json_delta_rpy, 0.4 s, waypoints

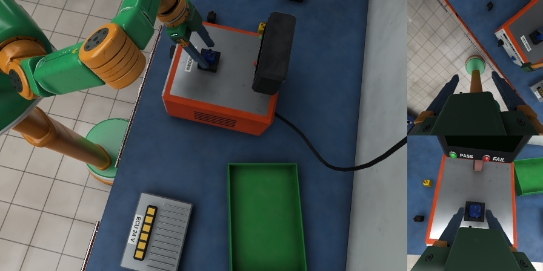R 409 -302 1094, 29 -42 -86, -83 -56 0, 52. L 329 -26 1242, 0 0 -100, 0 -100 0, 80. Camera 139 -565 1692, 19 17 -97, 74 -67 2

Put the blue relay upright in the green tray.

{"right": {"position": {"x": 0.0, "y": 0.0, "z": 0.2}, "rotation": {"roll": 0.5, "pitch": 0.1, "yaw": 0.0}, "grip": 0.00}, "left": {"position": {"x": -0.3, "y": 0.1, "z": -0.5}, "rotation": {"roll": -0.1, "pitch": -0.1, "yaw": 0.0}}}
